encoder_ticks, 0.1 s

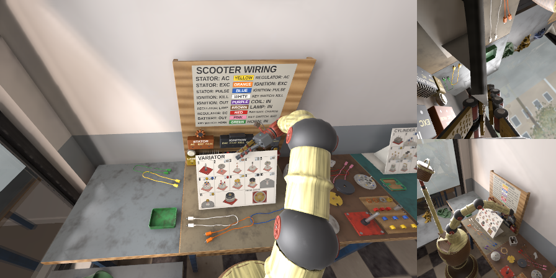R joints 34 30 22 72 43 103 74, 568 -137 262, -12 88 -47, -85 15 50, 2. Torso joints 212. Base. Camera 61 164 864, 73 -20 -65, -27 -96 0
2433,2389,2296,2871,2537,3217,2890,2,212,0,0,2048

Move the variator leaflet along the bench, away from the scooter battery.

2432,2375,2282,2868,2542,3241,2914,0,213,0,0,2048
